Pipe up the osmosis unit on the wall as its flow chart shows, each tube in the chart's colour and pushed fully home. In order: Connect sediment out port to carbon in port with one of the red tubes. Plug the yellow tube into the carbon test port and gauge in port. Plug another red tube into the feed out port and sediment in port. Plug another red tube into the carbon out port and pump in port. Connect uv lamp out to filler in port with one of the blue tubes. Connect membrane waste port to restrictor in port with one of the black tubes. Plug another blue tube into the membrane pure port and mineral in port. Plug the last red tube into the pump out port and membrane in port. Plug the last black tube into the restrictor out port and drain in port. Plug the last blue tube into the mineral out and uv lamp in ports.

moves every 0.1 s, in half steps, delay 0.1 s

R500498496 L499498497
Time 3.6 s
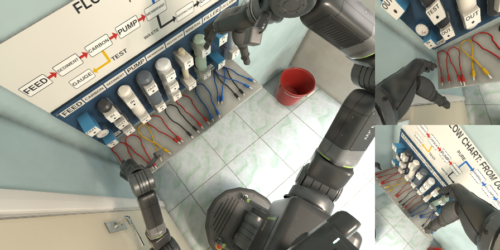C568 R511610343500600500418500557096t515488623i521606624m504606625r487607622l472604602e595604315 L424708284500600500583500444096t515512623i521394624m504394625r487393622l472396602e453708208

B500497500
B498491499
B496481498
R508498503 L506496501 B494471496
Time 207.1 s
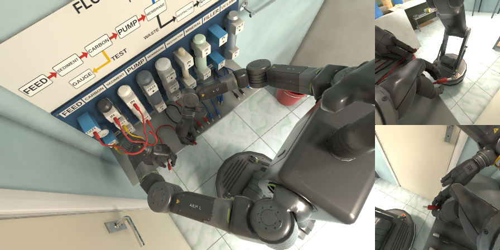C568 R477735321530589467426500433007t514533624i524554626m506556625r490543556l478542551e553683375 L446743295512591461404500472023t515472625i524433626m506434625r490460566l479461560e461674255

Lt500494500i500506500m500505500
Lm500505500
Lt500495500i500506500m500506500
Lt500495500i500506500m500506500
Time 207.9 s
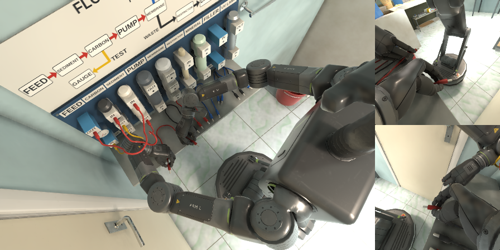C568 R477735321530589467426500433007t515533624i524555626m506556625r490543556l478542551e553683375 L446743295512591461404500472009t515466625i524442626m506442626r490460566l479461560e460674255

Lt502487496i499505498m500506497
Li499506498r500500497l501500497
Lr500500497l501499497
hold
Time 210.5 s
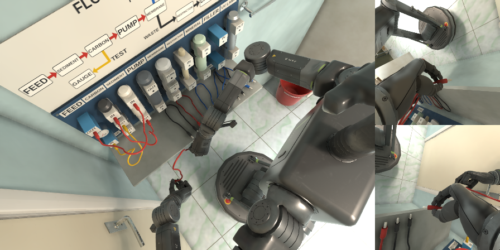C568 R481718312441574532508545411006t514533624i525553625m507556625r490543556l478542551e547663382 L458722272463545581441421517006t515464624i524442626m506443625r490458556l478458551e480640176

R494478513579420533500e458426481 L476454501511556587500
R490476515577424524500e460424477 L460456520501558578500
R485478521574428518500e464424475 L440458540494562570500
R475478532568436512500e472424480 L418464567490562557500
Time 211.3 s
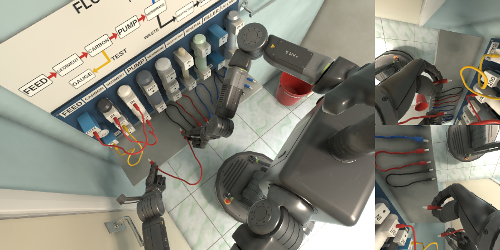C568 R470710324407535510535594498006t514533624i525553625m507556625r490543556l478542551e538638378 L434709293508530595527408527006t515464624i524442626m506442625r490458556l478458551e472654186

R446494575513490499500 L420492606495522497500
R450494573e514486516 L435496589495514497500
R458496563e510492511 L450496568497506498500
R468496548e506498509 L468496544
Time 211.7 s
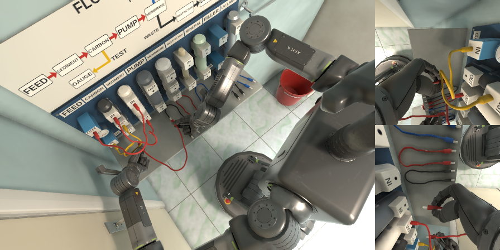C568 R459709337407535508536593505006t514533624i525553625m507556625r490543556l478542551e541635380 L421709310519532593528408526006t514464624i524442626m506442625r490458556l478458551e462664206

R479498534e506500506 L484496525
R488496519501500503500e500498500 L494496510
Re500500500
hold
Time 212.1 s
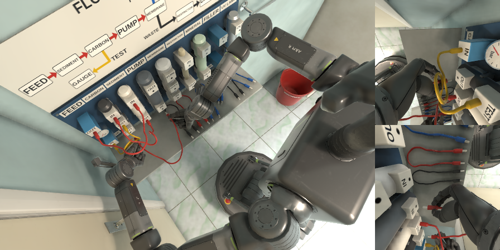C568 R456709342406534508535594505006t514533624i525553625m507556625r490543556l478542551e541635381 L418709313519532593528408527006t514464624i524442626m506442625r490458556l478458551e460665210

R503498499
L503496502
hold
hold
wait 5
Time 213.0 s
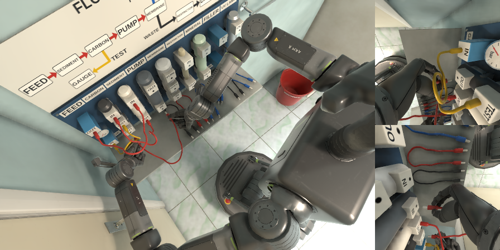C568 R456709342406534508535594505006t514533624i525553625m507556625r490543556l478542551e541635381 L418709313519532593528408527006t514464624i524442626m506442625r490458556l478458551e460665210

R501498503t503521492i497490496m499490495 L501496503499498497500t503480492i498511496m499510496r500499500
R499498506498500499500t503522492i497489496 L500494504497496493500t503479492
R496498510497500498500m498489495 L498494511496494491500m499511495
R494496513 L496496514497494489500
R492496516497502501500t503522492 L492496516
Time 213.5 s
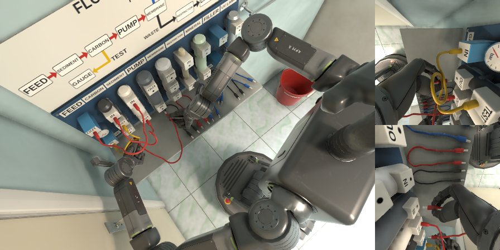C568 R455709343407535508536593504006t514534624i525553625m506556626r490543556l478542551e542635381 L417708315518533593523407529006t514463624i524442626m506442626r490457556l478458551e460665213

R489496517 L489496517499496494500
R489498517 L489496517
R492498516 L490498515
R494498513 L495498511
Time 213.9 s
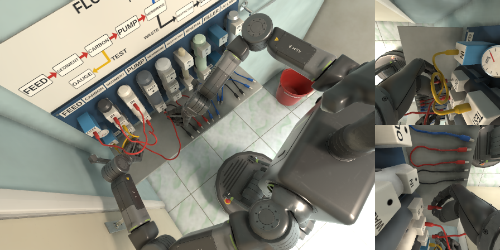C568 R453709346407535508535593503005t514534624i525553625m505556626r490543556l478542551e542636382 L415708318517533593519406529006t514463624i524442626m506442626r490457556l478458551e458666217

R497498508 L497496508
L500496504
R500498504
hold
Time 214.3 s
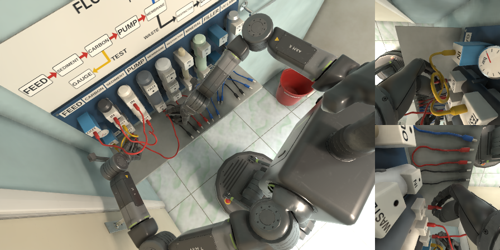C568 R452709347407535508535593503005t514534624i525553625m505556626r490543556l478542551e542636382 L414708319517533593519406530005t514463624i524442626m506442625r490457556l478458551e458666218

hold
hold
hold
R499496506t503525490i496488495m500487493 L500496507t504477490i497513495m500513494
R495496508 L498494511t504476490
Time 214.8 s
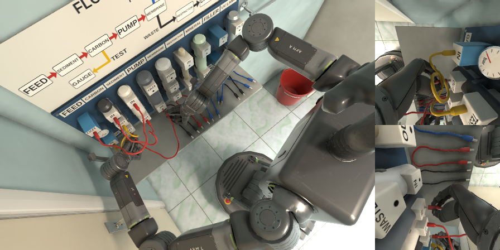C568 R452709347407535508536593503005t514535624i525553625m505556626r490543556l478542551e542636382 L414708319517533593519406530005t514463624i524442626m506442625r490457556l478458551e458666218

R492496514500500500500t504525490 L495494516i497514495
R489496517t504525490i495487495m501486493 L491494518
R488496519 L491494518
R487496520 L492496516
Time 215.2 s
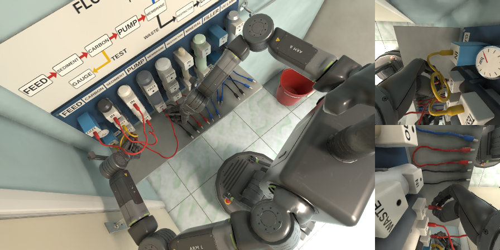C568 R451709348407536508536593503005t513535624i523553626m505557626r490543556l478542551e542636382 L413708320517533593519407530005t514463624i523442626m506442626r490457556l478458551e458666221

hold
L495496516
hold
hold
